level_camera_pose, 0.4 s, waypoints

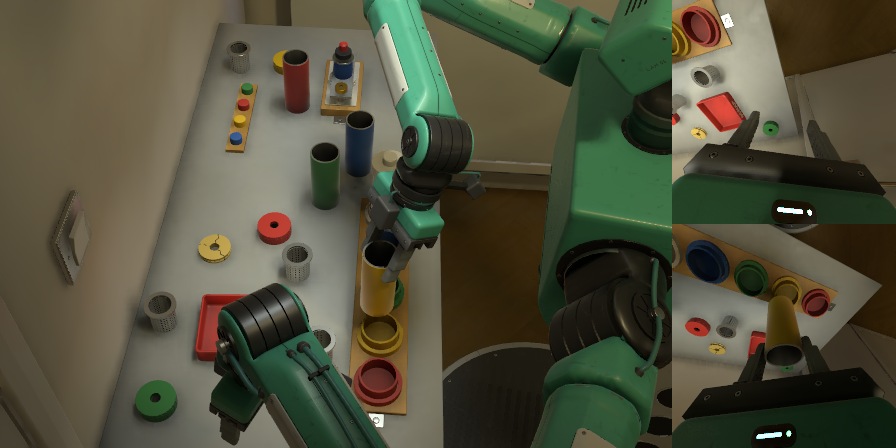R 69 893 696, -31 94 -15, 46 0 -89, 51. L -99 874 452, -15 99 8, -48 0 -88, 71. Camera 1085, 1 76 65, 100 -1 0
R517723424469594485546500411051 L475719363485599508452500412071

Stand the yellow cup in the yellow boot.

R519729420469594485544500410045
